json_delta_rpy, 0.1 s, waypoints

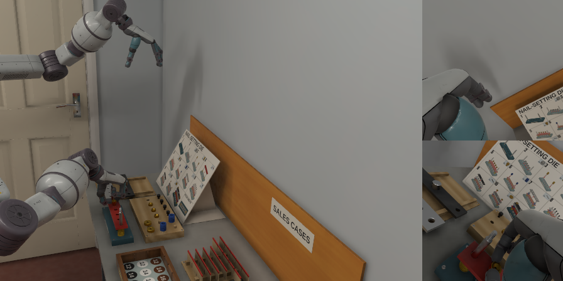R 587 -132 75, 5 1 -100, 98 21 5, 5, tips 26 40 133, 27 74 135, 9 56 78. L 800 131 587, 0 0 -100, -100 0 0, 119, tips 22 14 152, 30 -130 154, 6 -130 154. Base. Camera 236 -1608 888, 44 83 -34, 89 -45 5

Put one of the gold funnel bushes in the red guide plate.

{"right": {"position": {"x": 0.4, "y": -1.7, "z": -1.3}, "rotation": {"roll": 0.0, "pitch": -0.1, "yaw": 0.4}, "grip": 0.00, "thumb": {"thumb_x": 1.2, "thumb_y": 11.0, "thumb_z": -4.0}, "index": {"index_x": 1.9, "index_y": -10.0, "index_z": -4.0}, "middle": {"middle_x": 0.0, "middle_y": -1.0, "middle_z": 0.8}}, "left": {"position": {"x": -0.2, "y": -0.6, "z": 0.5}, "rotation": {"roll": 0.1, "pitch": 0.1, "yaw": 0.2}}}
